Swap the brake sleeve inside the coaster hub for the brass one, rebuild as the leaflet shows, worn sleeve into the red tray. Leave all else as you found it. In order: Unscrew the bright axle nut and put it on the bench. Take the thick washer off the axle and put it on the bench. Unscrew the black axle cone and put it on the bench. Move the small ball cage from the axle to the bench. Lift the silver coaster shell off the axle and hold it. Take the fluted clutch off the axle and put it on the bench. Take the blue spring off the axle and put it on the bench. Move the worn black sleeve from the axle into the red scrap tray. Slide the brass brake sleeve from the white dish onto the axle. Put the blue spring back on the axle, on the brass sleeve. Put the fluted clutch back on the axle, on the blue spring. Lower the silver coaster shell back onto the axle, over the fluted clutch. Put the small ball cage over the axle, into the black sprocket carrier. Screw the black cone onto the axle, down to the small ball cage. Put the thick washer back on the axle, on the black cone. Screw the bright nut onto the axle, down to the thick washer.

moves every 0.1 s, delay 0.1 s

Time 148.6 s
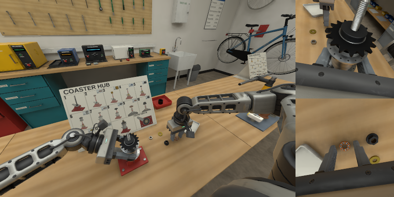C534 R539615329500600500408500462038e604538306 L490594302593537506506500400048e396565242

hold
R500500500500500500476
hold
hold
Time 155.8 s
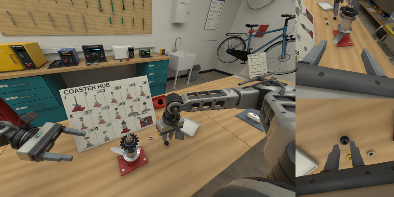C534 R525607322500600500408500462024e596539314 L440582300593537506506500400079e383554225

R500506500
R500512500500501500500
R500514500
R500512500
R500510500
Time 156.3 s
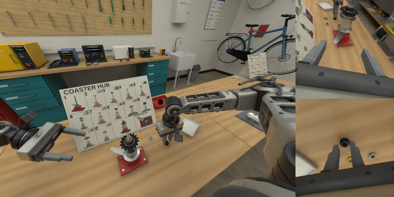C534 R525611322500600500407500463024e595540314 L440582300593537506506500400079e383554225

R500509500
hold
R500502500
hold
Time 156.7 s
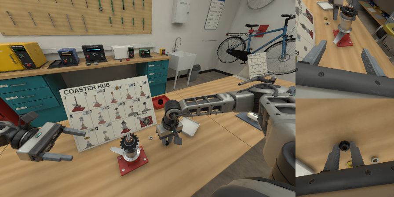C534 R525615322500600500407500463024e595542314 L440582300593537506506500400079e383554225

R500500500500500500485
hold
hold
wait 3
R500489500
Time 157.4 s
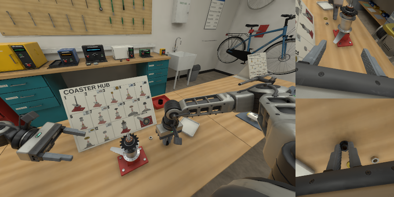C534 R525615322500600500407500463016e595542314 L440582300593537506506500400079e383554225

R500477500
R498463499500498500500
R495453498500494500500
R491448496500488500500e496481505
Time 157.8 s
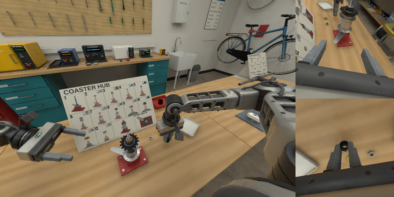C534 R525606322500600500408500462016e596539314 L440582300593537506506500400079e383554225

R488448494500482500500
R485449492500479499500
R483451491499478499500
R477454489499476500500
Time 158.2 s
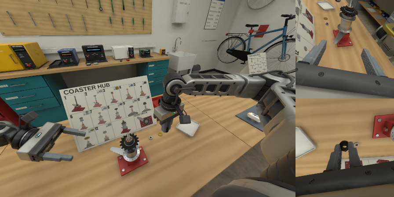C534 R520584320500600501419500441016e592532317 L440582300593537506506500400079e383554225

R470459486500475500500
R463467482500476500500
R458475480500477500500e452481517
R455484478500478500500
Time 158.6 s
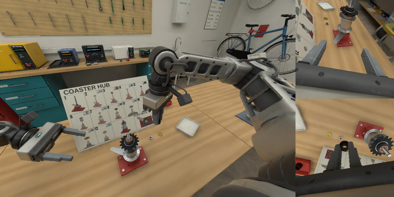C534 R506565313500600500448500415016e573523326 L440582300593537506506500400079e383554225

R455491478500480500500
R461498481500482500500
R469503485500485501500
R481510491499489501500
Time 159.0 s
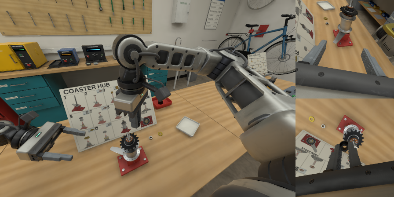C534 R489561304501600501475501403016e553520329 L440581300593537506506500400079e383554225

R491514495499492501500
R497510498500496500500
hold
R500500500
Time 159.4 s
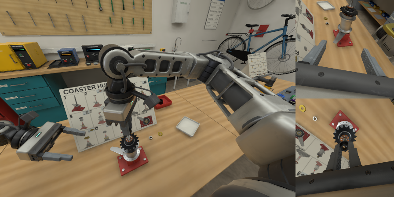C534 R485565302500600500484500401016e550522329 L440581300593537506506500400079e383554225

hold
hold
R500503500
R500506500
R500508500
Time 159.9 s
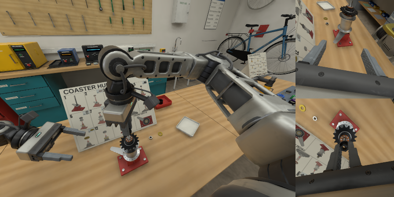C534 R485566302500600500484500401016e551522329 L440582300593537506506500400079e383554225

R500508501
R500509500
R500511500
R500511500
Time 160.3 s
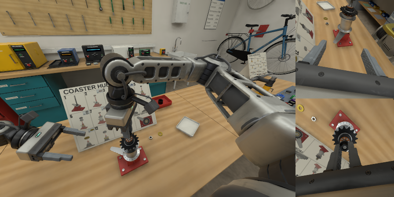C534 R485571302500600500484500401016e551525329 L440582300593537506506500400079e383554225

R500510500
R500507500
hold
hold
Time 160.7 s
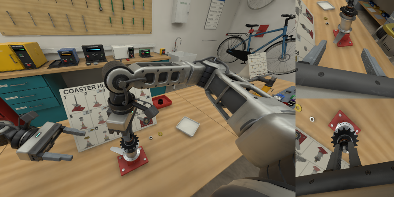C534 R485573302500600500484500401016e551526330 L440582300593537506506500400079e383554225

R501501501500524500500
R501501501500548500500e503495500
R501501501500559500500
R501501501500560500500
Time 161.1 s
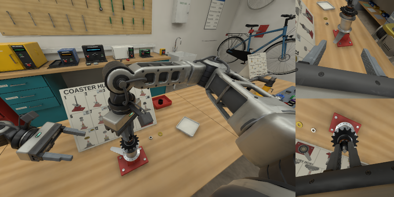C534 R485574302500600500444500417016e551526330 L440582300593537506506500400079e383554225

R501501501500560500500e501494499
R501501501500561500500
R501501501500561500500
R501501500500560500500
